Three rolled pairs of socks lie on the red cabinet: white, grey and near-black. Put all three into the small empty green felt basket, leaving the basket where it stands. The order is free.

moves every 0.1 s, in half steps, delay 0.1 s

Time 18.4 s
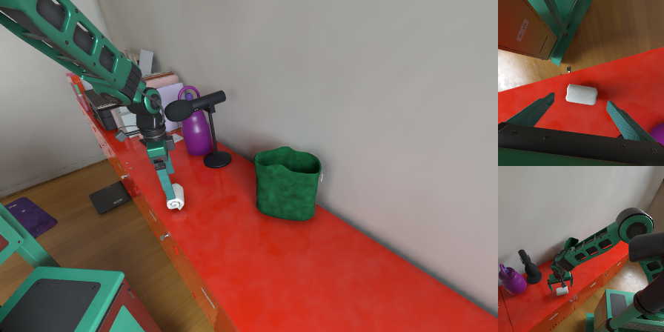C534 R429618401500600499474501597128e420475330

hold
R498500501
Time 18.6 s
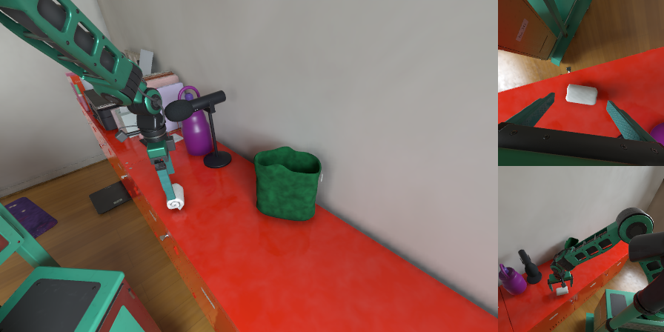C534 R429618401499600499474501597128e421475330

hold
hold
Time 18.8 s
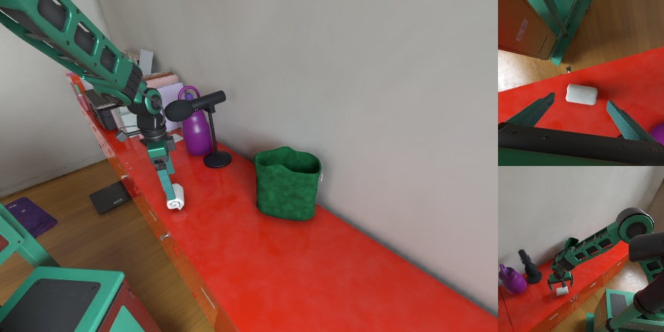C534 R429618401499600499474500597128e421475330

hold
R498500501
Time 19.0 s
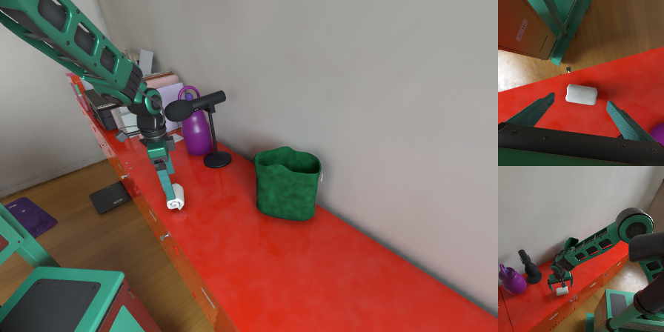C534 R429618401499600499474500597128e421475330

hold
hold
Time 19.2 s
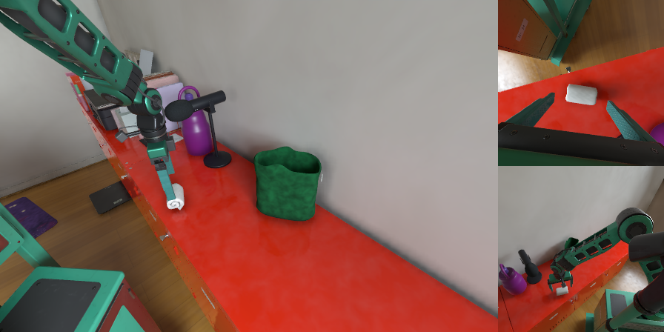C534 R429619401499600499474500597128e421475330

hold
R497516499501500497500
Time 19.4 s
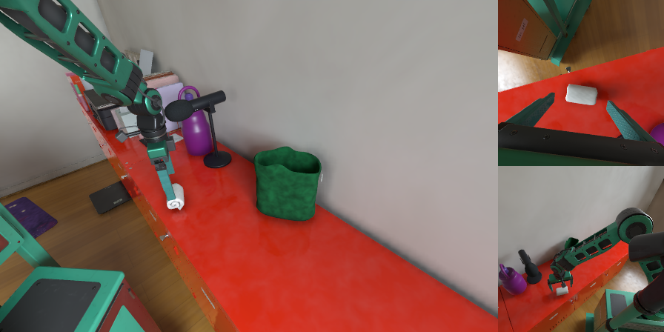C534 R429619401499600499474500597128e421475330

R497534499
R498554501
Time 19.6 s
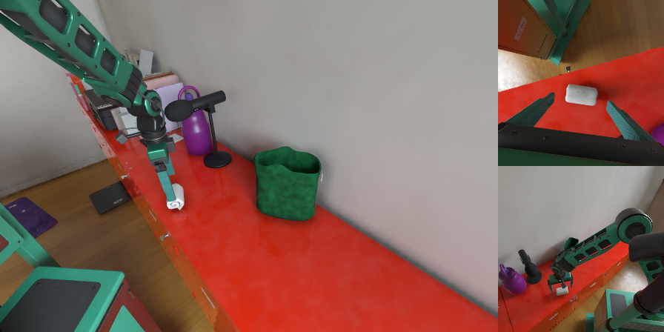C534 R429620401500600500474500597128e421476330

R498564501502502499467
R497554499
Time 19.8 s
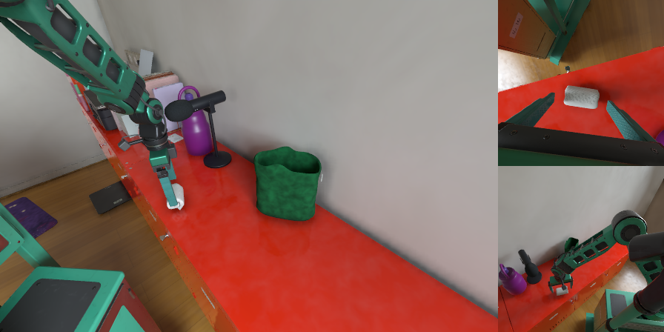C534 R429627401500600500474500597128e422478333

R497530499500500500460
R498512501500500500460
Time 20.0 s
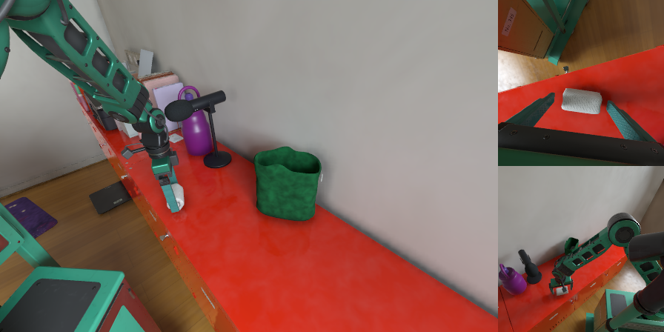C534 R428632401500600500475500597116e423482336

R498504501500500500472
hold
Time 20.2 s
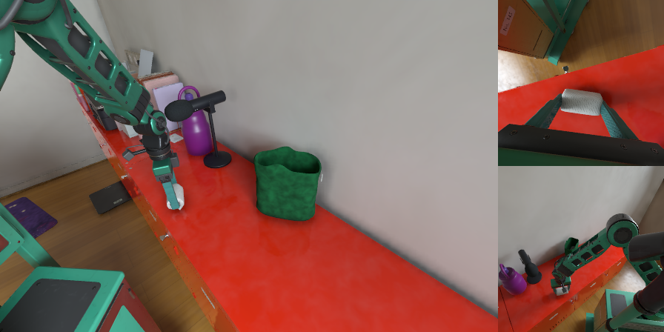C534 R428633401500600500475500597088e423483337

hold
hold
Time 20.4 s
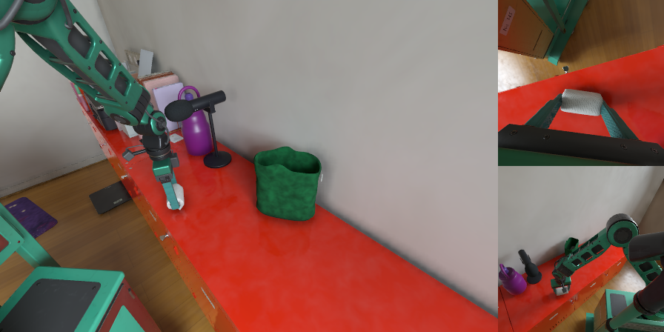C534 R428633401500600500475500597085e423483337

hold
hold
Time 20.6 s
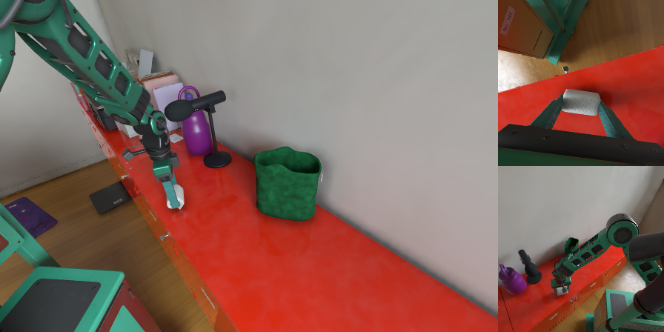C534 R428633401500600500475500597076e423483337

R500496500500500500490
R504486500500500500490
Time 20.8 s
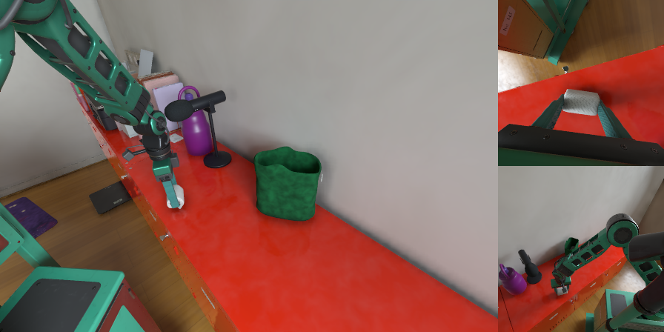C534 R428633401500600500475500597072e423483337

R511470500500498500490
R531444497500492500490
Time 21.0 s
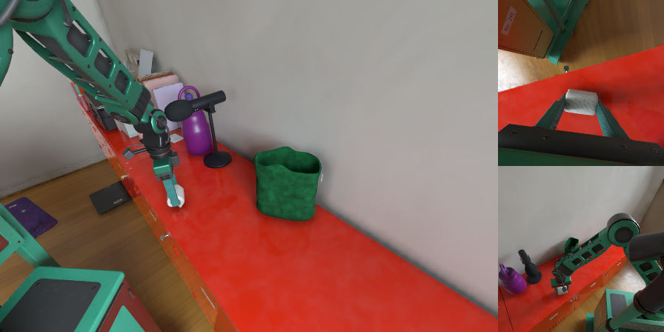C534 R429632401500600500475500597067e423482337

R551424493499486498490
R570412488499480498500
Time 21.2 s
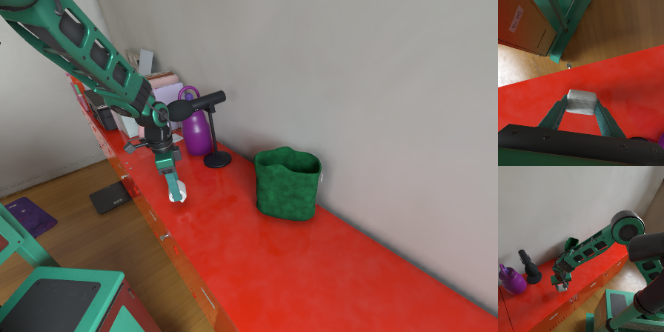C534 R432627401500600500472500596061e423479333

R583406487500472500500
R589408487500468500500
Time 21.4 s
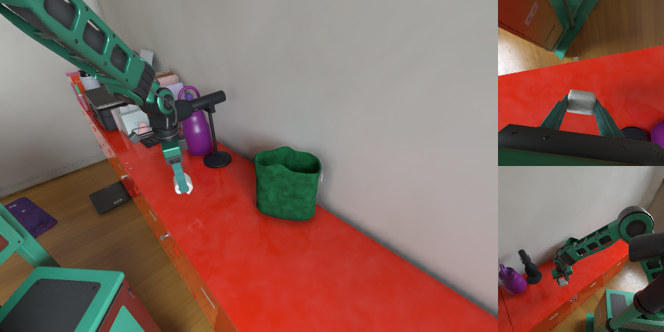C534 R441616399501600500463500593057e423475328

R592410488500466500500
R594414487500462500500
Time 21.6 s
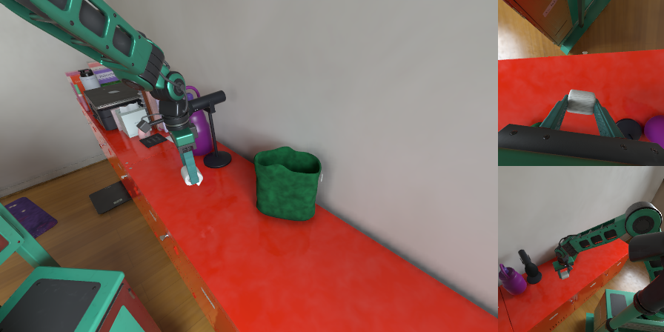C534 R451606398501600501452500588057e424471323

R597418486498462501500
R597424486497462499500
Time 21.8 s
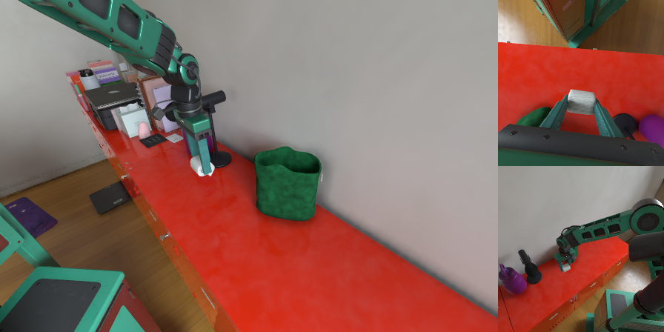C534 R458599396500600501443499582057e425468318

R602426486499460498500
R602430486500460500500
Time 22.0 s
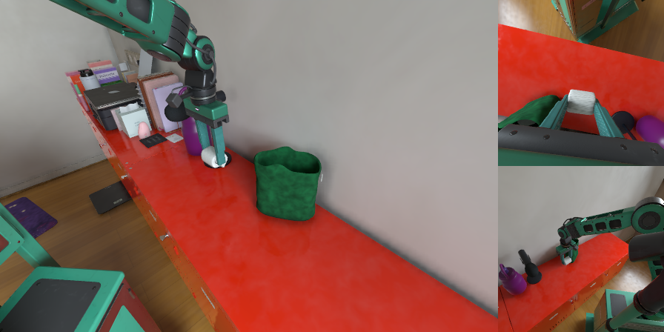C534 R472589395500600500430500571057e426468316

R609434483500462500500
R612444484500464500500
